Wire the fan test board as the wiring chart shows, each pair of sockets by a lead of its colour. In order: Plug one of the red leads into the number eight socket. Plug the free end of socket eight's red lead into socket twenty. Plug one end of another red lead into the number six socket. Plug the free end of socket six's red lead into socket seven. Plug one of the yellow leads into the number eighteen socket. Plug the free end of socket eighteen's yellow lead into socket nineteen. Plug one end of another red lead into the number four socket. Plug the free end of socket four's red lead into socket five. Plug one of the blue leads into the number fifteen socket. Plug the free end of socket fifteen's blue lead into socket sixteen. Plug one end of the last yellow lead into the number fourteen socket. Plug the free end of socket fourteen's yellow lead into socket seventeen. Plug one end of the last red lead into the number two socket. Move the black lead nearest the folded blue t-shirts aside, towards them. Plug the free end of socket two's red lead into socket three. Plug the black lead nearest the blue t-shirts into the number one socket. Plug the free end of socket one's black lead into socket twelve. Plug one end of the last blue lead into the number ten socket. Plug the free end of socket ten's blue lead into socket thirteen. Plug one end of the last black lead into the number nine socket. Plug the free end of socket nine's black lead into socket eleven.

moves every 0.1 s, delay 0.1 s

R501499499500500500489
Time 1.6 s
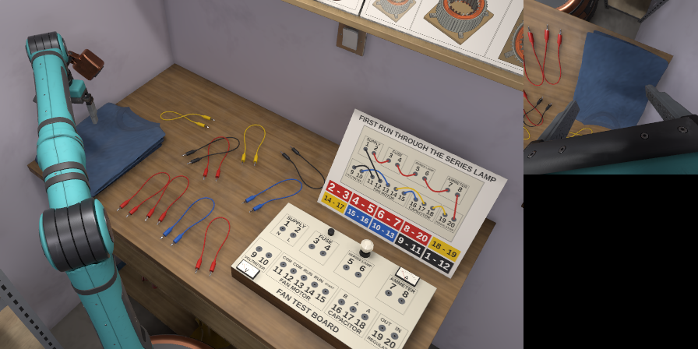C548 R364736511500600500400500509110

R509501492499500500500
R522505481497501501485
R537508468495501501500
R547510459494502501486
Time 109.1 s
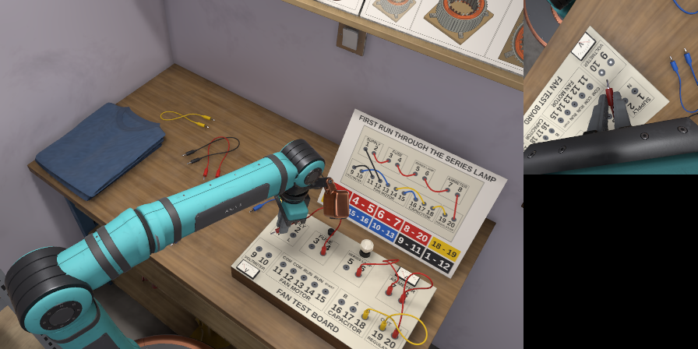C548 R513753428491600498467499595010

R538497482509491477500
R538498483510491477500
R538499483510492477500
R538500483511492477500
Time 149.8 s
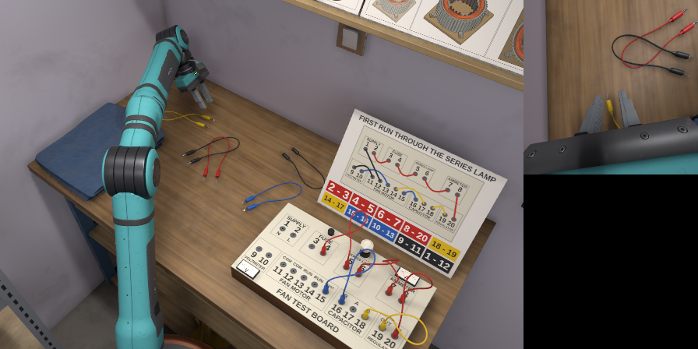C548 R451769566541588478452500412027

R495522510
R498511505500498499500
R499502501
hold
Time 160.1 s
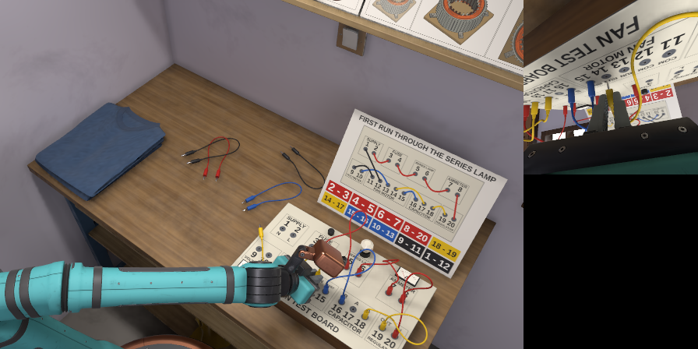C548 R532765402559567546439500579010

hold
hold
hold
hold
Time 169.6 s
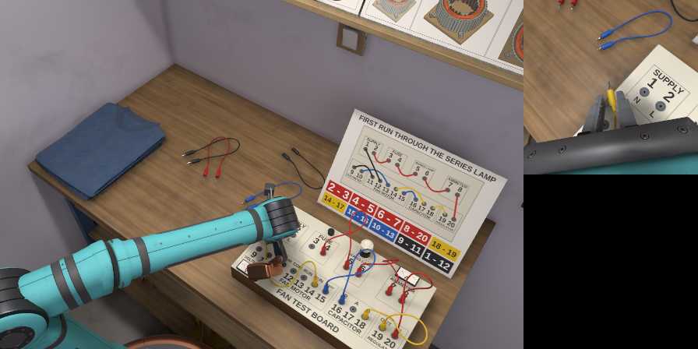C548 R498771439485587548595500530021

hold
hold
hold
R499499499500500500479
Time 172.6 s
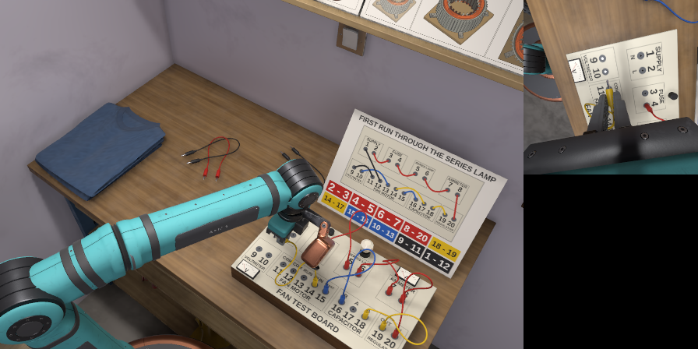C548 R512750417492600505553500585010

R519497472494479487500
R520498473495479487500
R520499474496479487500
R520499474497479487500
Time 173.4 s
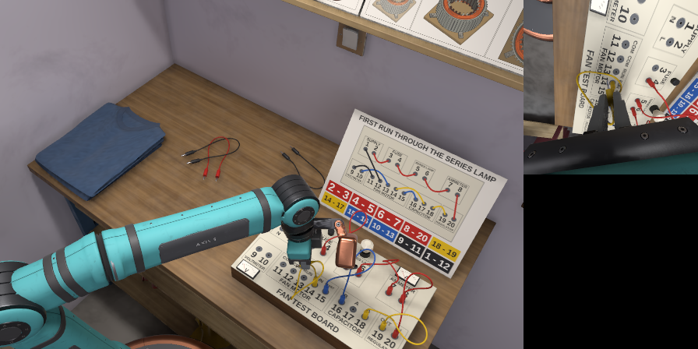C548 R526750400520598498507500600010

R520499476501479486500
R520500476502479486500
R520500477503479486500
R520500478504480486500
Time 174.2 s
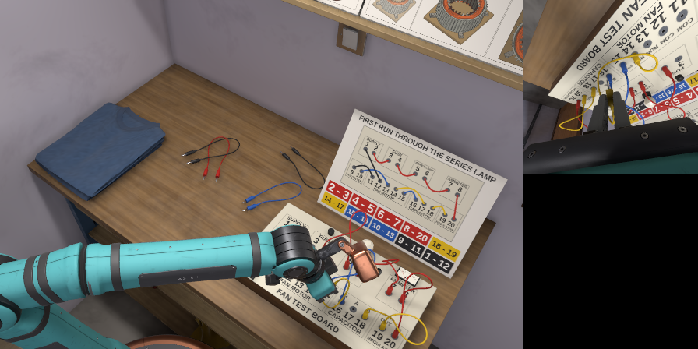C548 R539751385545587520460500592010

R522507484507480488500
R522510488508480489500
R521514495508479489500
R518517501509479489500
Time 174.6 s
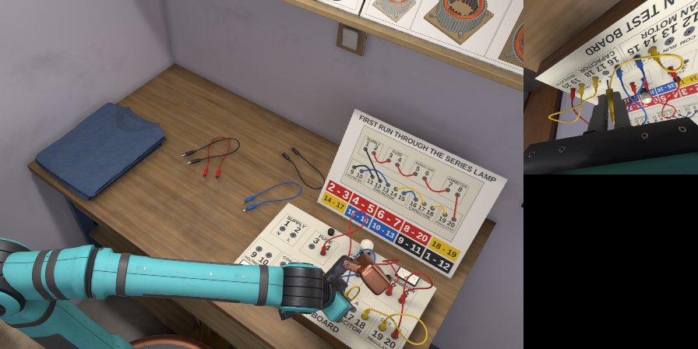C548 R545753381549580535442499581010

R515519508509479490500
R512520513509481492500
R510520514507487495500
R509518513504493497500
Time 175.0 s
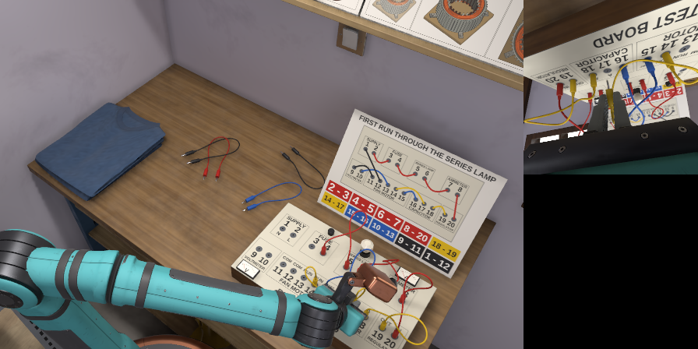C548 R551759383547570554424500565010

R506512508
R502506504
hold
hold
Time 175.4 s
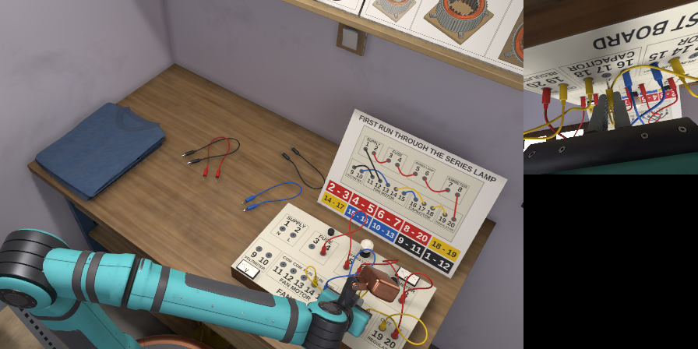C548 R554764386545567559420500560010

hold
R499499499500500500505
R500501499
R500504500
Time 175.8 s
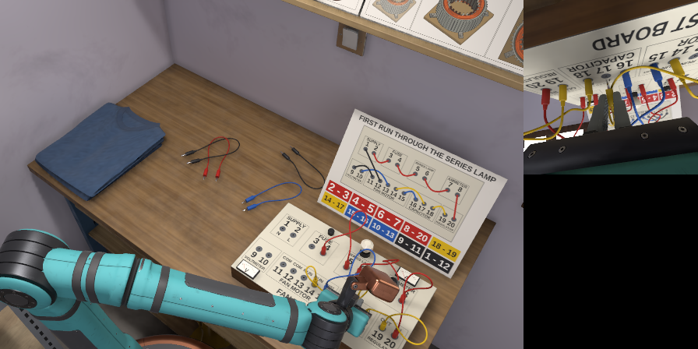C548 R553765386545567559420500560011

R500506500
R499506500
R498505498
R497503496
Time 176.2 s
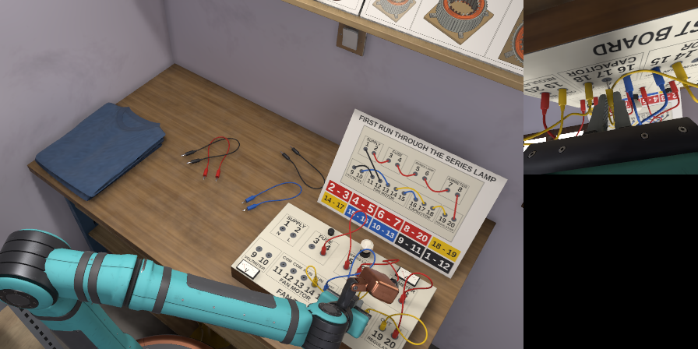C548 R554767387545567559420500560011

R496502495
R495501494
R495503494
R496505495
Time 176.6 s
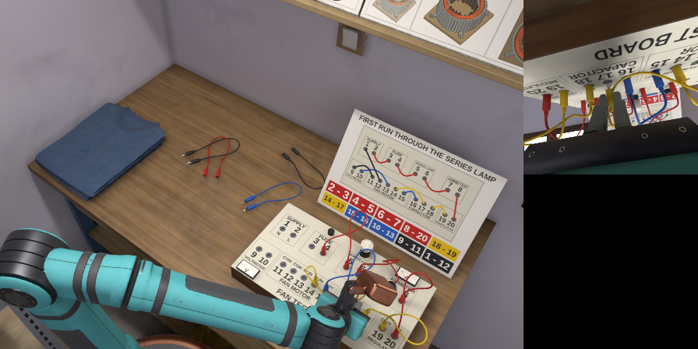C548 R553767386545566560420500560011

R498507497
R498508498
R499508499
R499509499
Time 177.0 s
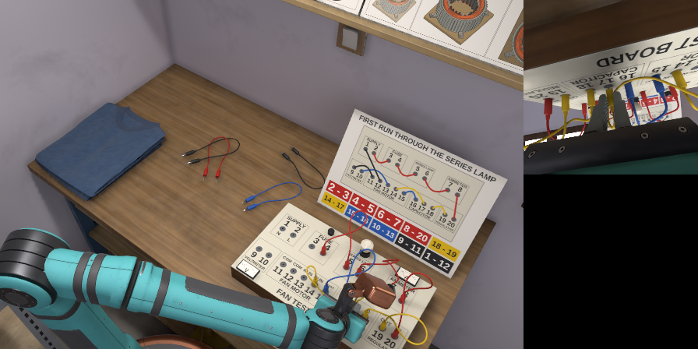C548 R552769385545566560420500560011

R500509500
R500508500
hold
hold
R500499499500500500500
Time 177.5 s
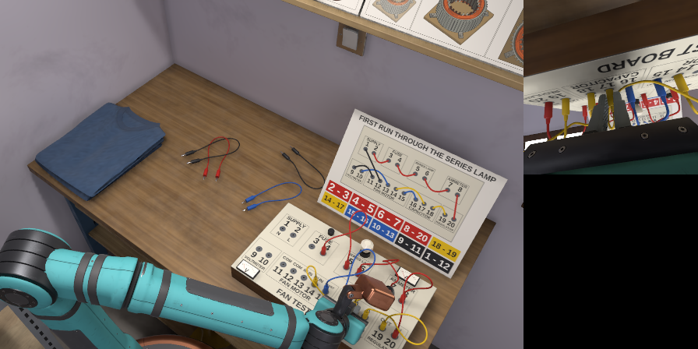C548 R552770385545566560420500560011

hold
hold
hold
R499499499
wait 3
R499499499500500500510
hold
hold
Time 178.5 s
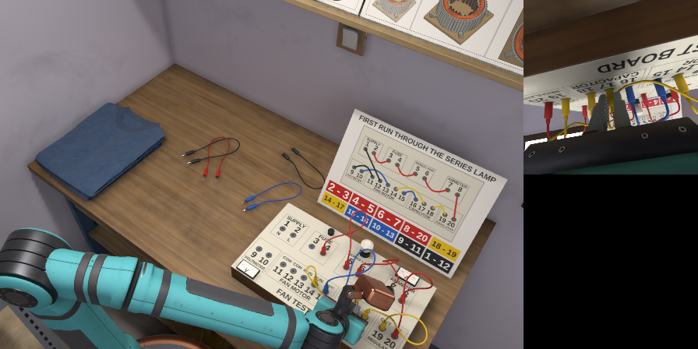C548 R552770385545566560420500560021

hold
R499497499
R496489495499500501500
R492478493
R488462492496498503500
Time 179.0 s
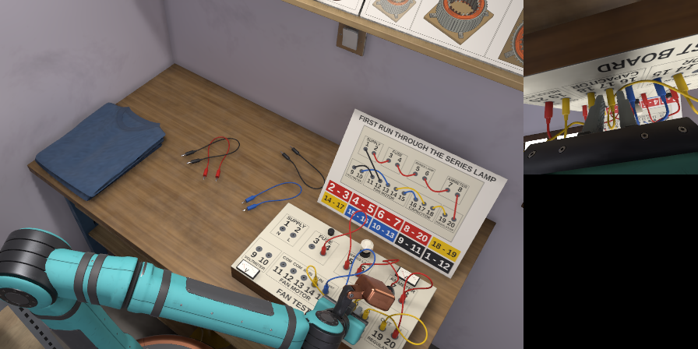C548 R552769384545567559420500560021

R485449495494497504500
R484440498491496506500
R483436503490495507500
R479438512489495508500
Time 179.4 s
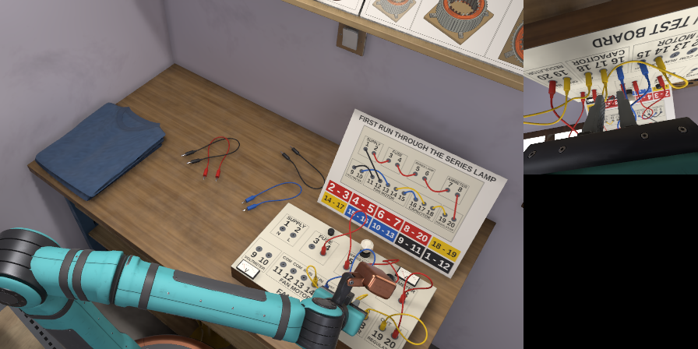C548 R547753383540573556418500558021

R473444522488495508503
R467455534488495507500
R462466543488495507500
R460477549488495507500
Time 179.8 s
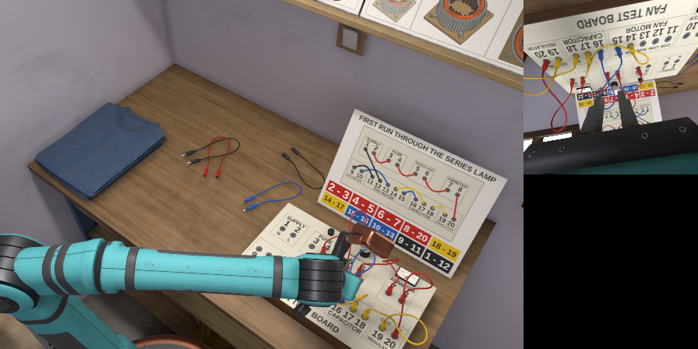C548 R539735391530583547415500553024

R459486552489494507500
R459493554489494507500
R458498555489494507500
R458501556488495506500
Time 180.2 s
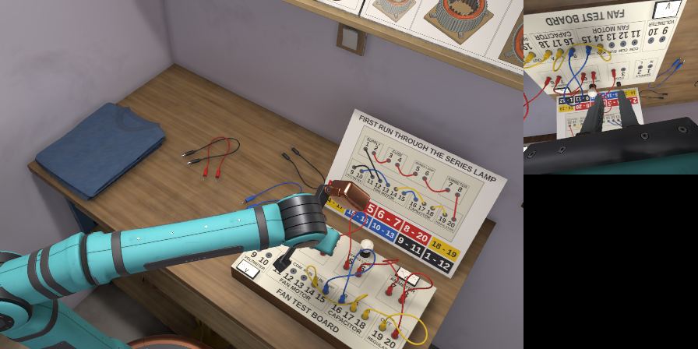C548 R527731407521590538412500548024

R458504556488495506503
R458506556488494506500
R458507555488494506500
R458508555488494506500
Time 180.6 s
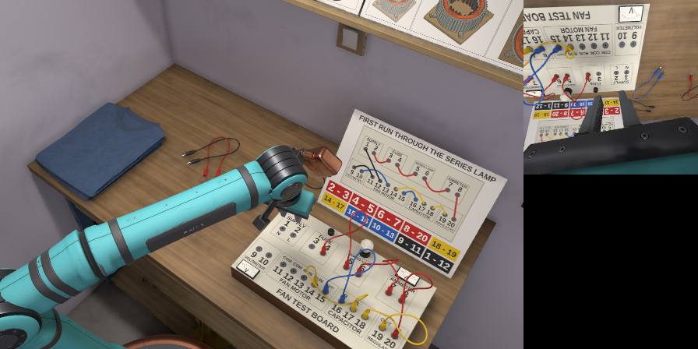C548 R514732426513596525410501543027

R457510554488495506500
R457512554488495506500
R457513554488495506500
R457513554488494506500
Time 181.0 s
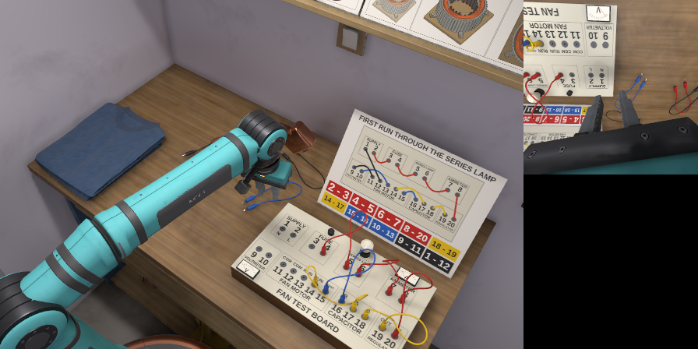C548 R499735446505599509407502537027

R457514553488494506500
R457515553488494506500
R458516553487495505500
R458518552487495505500
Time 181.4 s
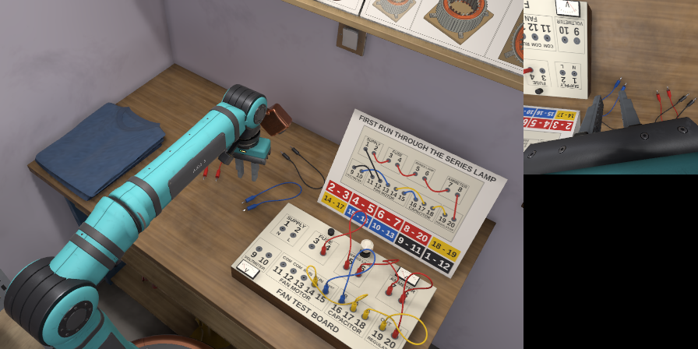C548 R487739462500600497405501532027

R458519552487495505500
R458520551487495505500
R458522551487495505500
R459525550487495504500
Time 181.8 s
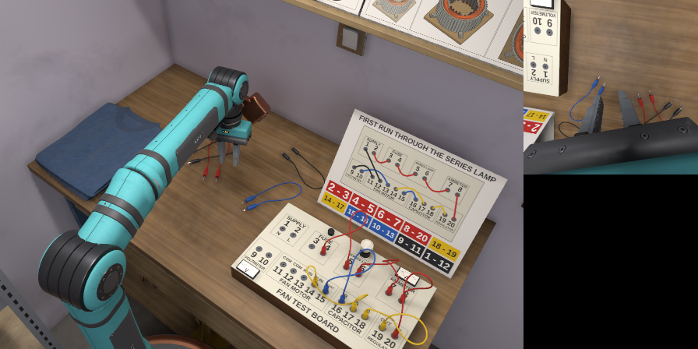C548 R472746482496598479403501525027

R460529549487495504500
R463536545486494504500
R468542539486495503500
R475548530487495503500
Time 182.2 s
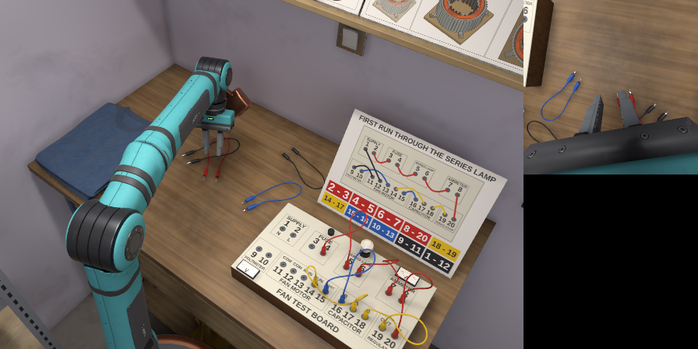C548 R460756498494593464402501519027

R481549521489496502500
R487545514492497502500
R491537509494498501500
R495523505497499501500
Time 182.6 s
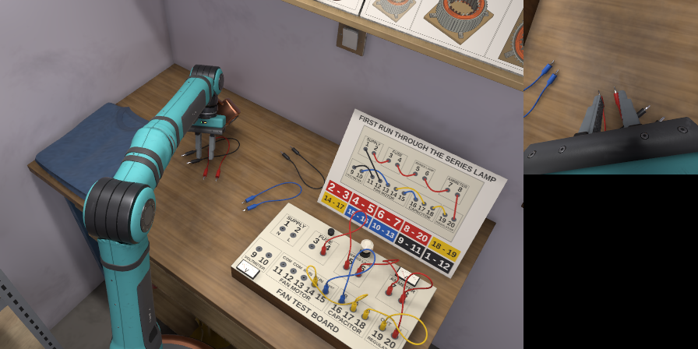C548 R454770505494588453401501515027

R497511502
hold
hold
R500501499
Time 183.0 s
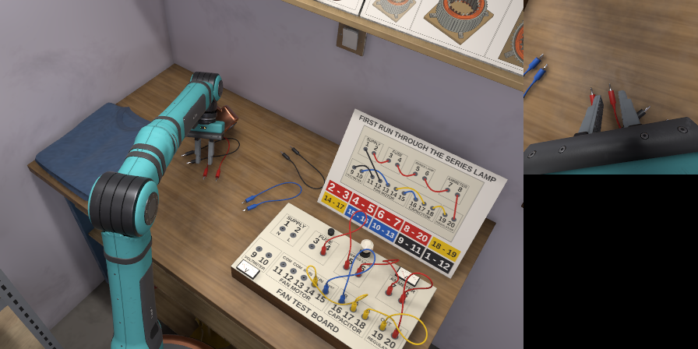C548 R453776506493587450401500514027

R500508499
R500516499
R500520499
R500520499
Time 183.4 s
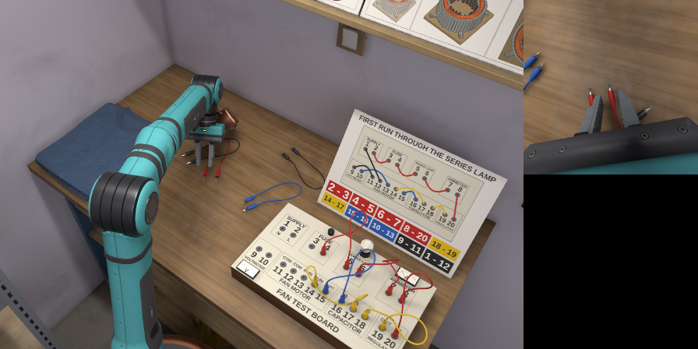C548 R453780506493587450401500514027

R500517499
R500513499
R500509499
R499504499
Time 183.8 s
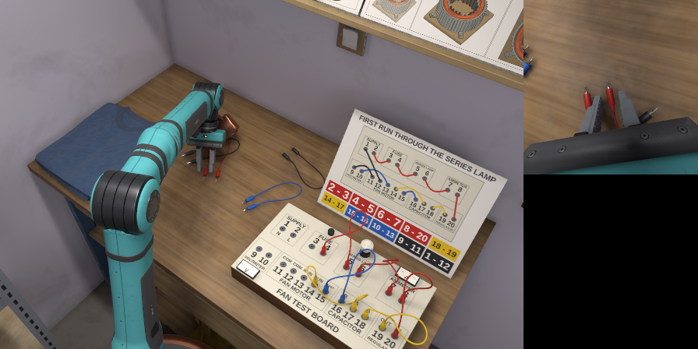C548 R453786506493587450401500514027

hold
hold
R500499499500500500473
hold
hold
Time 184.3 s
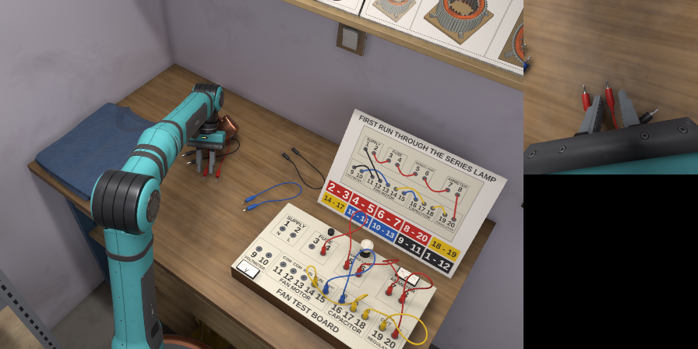C548 R453786506493587450401500514021

hold
R499493500501500500500
R499482500502500500500
R500468499505500499500
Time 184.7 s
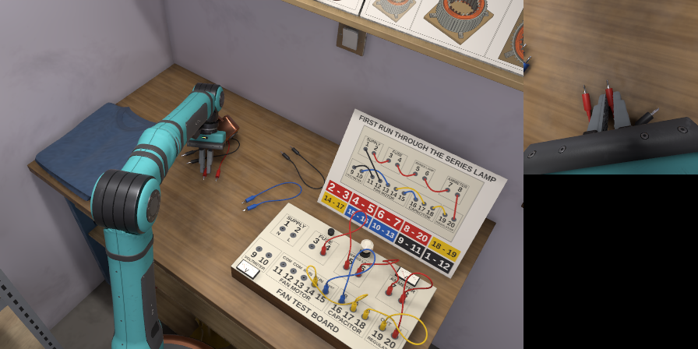C548 R453785507493587451401500514010

R501456498508500499500
R503446496513500498500
R505439492516500498500
R508434487518500498500
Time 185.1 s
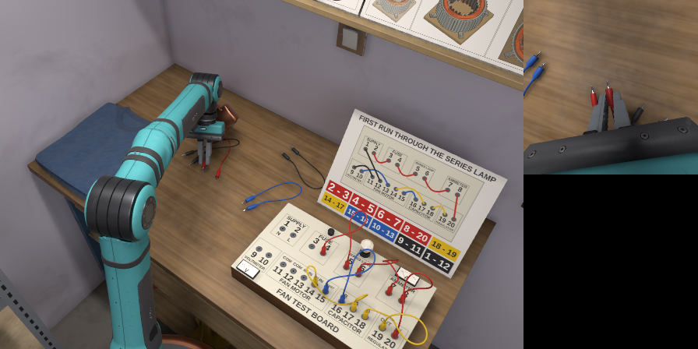C548 R454771506495591460401500514010

R510432482519500498500
R512432480519500498500
R512432479519500497500
R512434479518500497500
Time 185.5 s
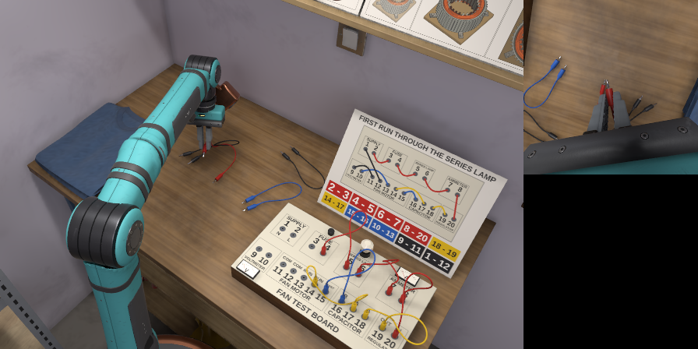C548 R457749501497598480401500514010

R511438480517500497500
R508452484513500498500
R505471490508500499500
hold
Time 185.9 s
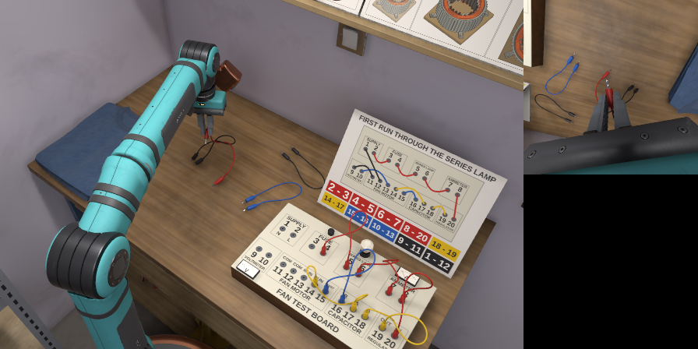C548 R461730495500600498401500514010

hold
R499498499
hold
hold
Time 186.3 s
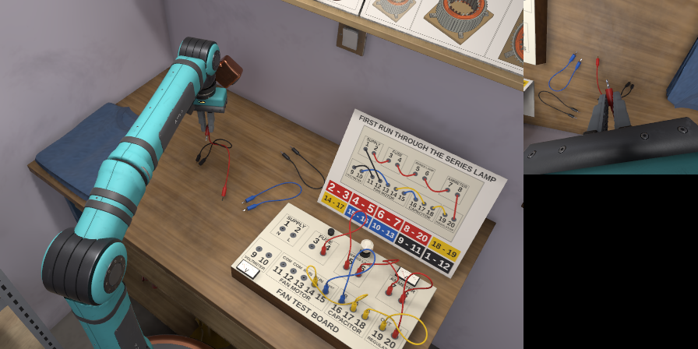C548 R461729494500600500401500514010

hold
R500479500504502499500
R500459500508504499500
R500440498511506498500
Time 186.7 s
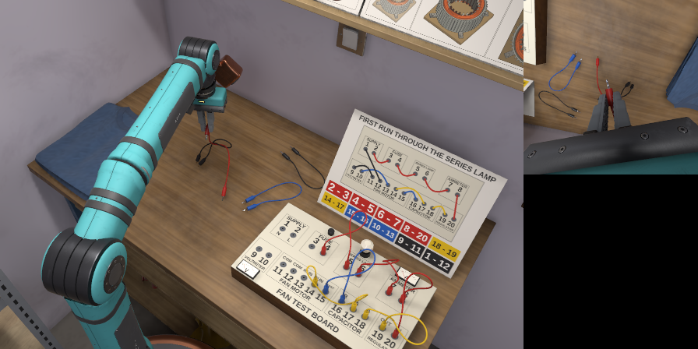C548 R461728495500600500401500514010

R500434493512507498500
R500441479512507498500
R501454462512507498500
R501473446513507497500
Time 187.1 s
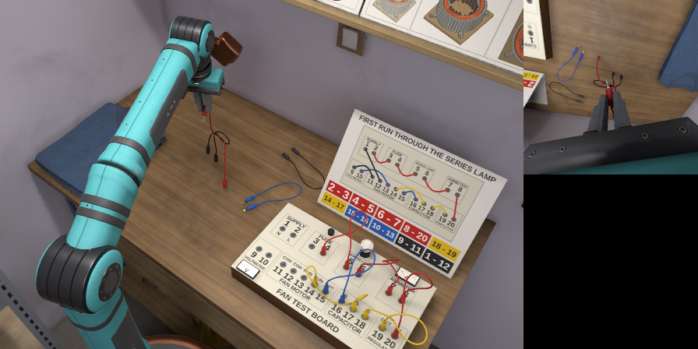C548 R461706491503599514403500523010

R502490437513507496500
R502505435512507496500
R503516436512507496500
R507529445511507496500
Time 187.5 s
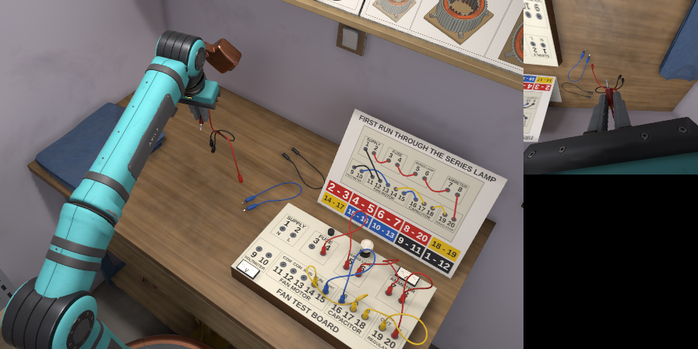C548 R462703471509596528405500530010

R513541454511508496500
R520552468511508496500
R526557477511508495500
R533557482511507495500
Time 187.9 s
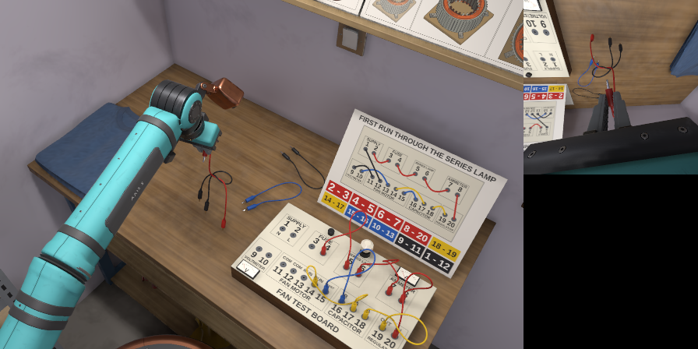C548 R466717457516591539408499539010

R540553484510507494500
R547548483510507494500
R552543481510508494500
R557537480510508494500
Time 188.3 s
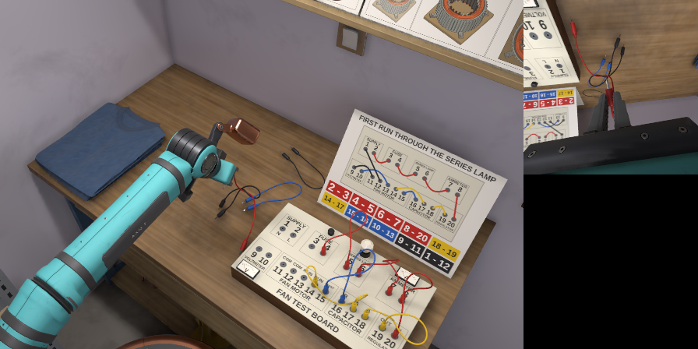C548 R479735452524584548411499545010

R560533479510508494500
R562531478510508493500
R562530478510508493500
R560530480509508493500
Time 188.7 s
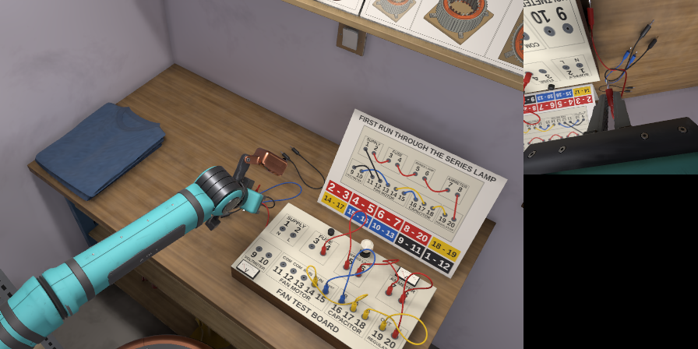C548 R496745445532577555415499552010

R555530482508507494500
R545530488506506495500
R534529494505504496500
R522527500503503497500
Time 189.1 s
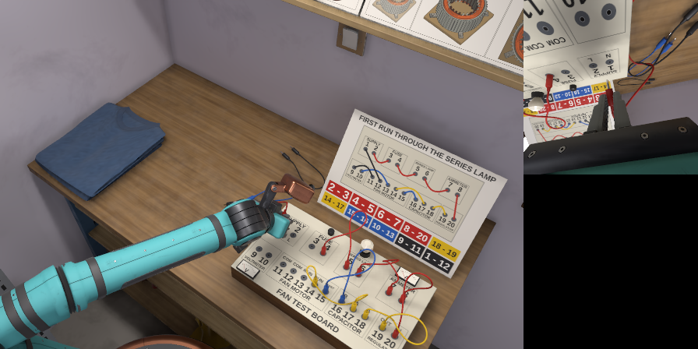C548 R514755439542569559419499558010

R513523503
R506515502
R503508501
hold
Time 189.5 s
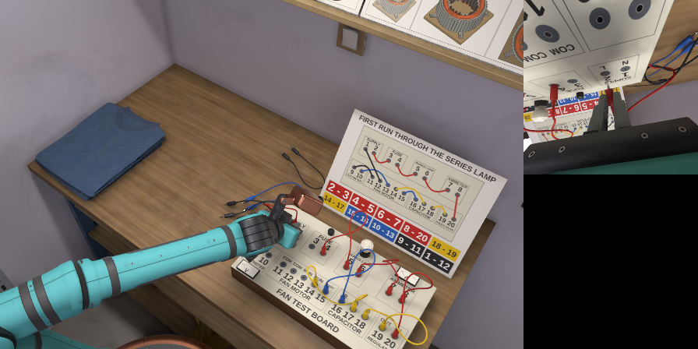C548 R520764440545567559420500560010

hold
hold
hold
R500500499500500500505
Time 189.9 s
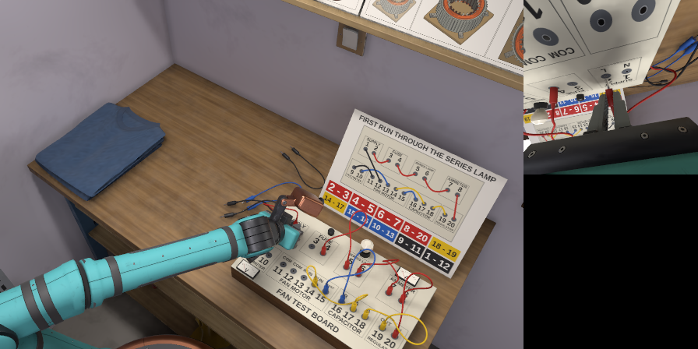C548 R520765440545567559420500560010

R500502500
R501504500
R501506500
R500506499
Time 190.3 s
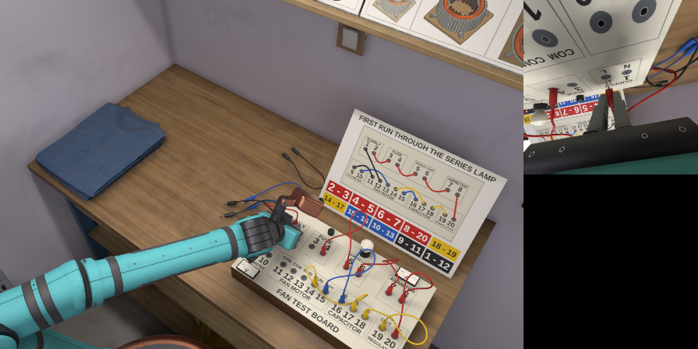C548 R520766440545567559420500560011

R498504497
R497501495
R496500494
R495501493
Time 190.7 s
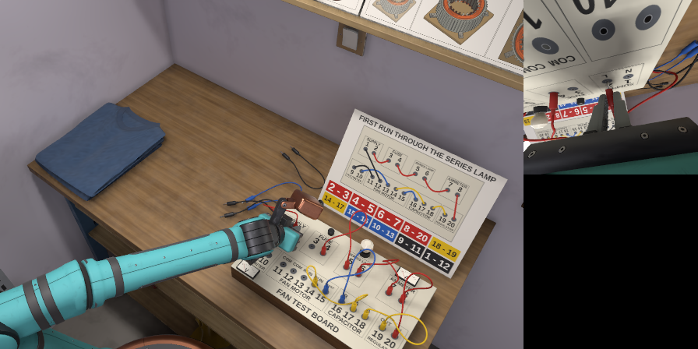C548 R520767440545566560420500561011

R496503494
R498506496
R499508498
R500509499
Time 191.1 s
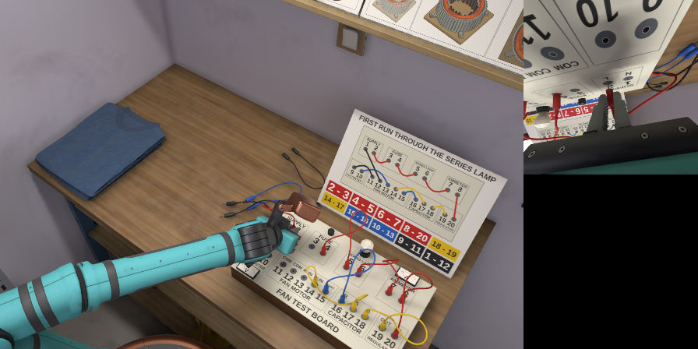C548 R519768438546566560420500561011

R500508500
R500508500
R501509500
hold
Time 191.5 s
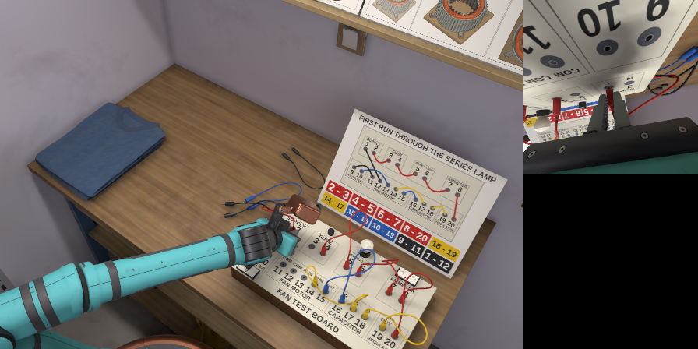C548 R519770438546566560420500561011

hold
hold
hold
hold
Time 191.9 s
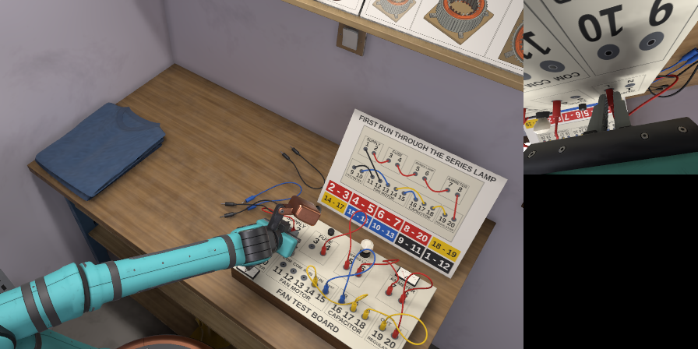C548 R519770438545566560420500560011

hold
hold
hold
hold
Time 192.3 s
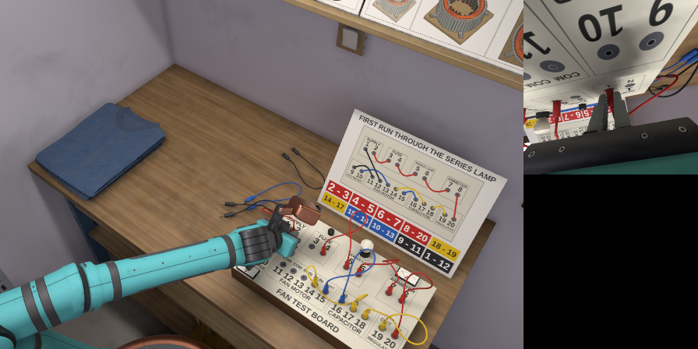C548 R519770438545566560420500560011

hold
hold
hold
R500499499500500500500
